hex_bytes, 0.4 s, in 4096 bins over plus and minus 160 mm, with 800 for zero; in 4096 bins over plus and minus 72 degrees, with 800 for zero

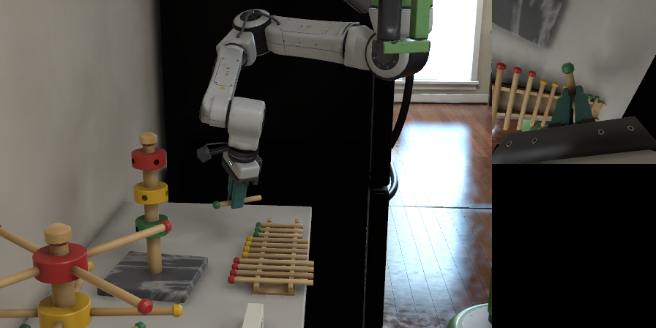R -29 531 1533, -13 95 30, -41 -32 85, 11. Base. Camera 671, 0 28 96, 100 1 0

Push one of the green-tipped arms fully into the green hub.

CA05A85E86F58596E7FFF800800800
